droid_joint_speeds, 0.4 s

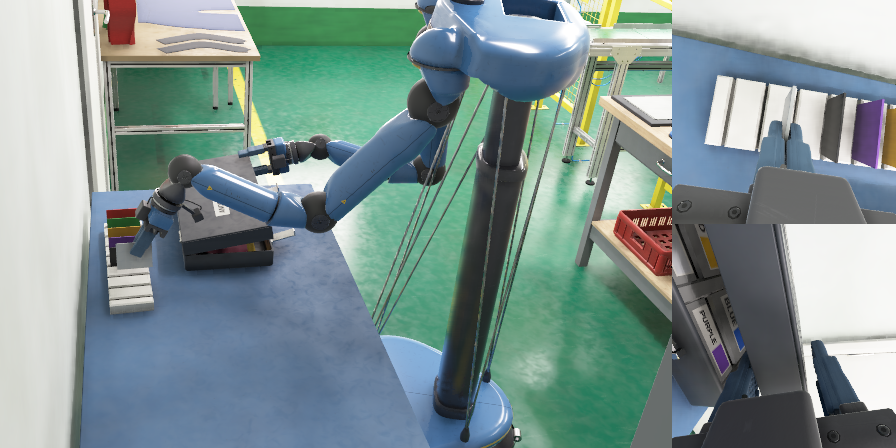R joints 0 -11 112 41 -31 -132, 574 -142 101, 92 34 -21, 20 7 98, 52. L joints 13 34 81 -5 -85 9, 706 377 107, 46 19 -87, 38 -92 0, 6. Torso joints 621. Base. Camera 139 1868 1102, 7 -86 -50, -99 -12 8

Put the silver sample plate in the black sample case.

[-0.01, 0.07, 0.12, -0.31, -0.28, 0.34, 0.45, 0.21, -0.13, 0.41, 0.19, -0.25, -0.35, 0.96, 0.000, 0.000, 0.000, 0.000]
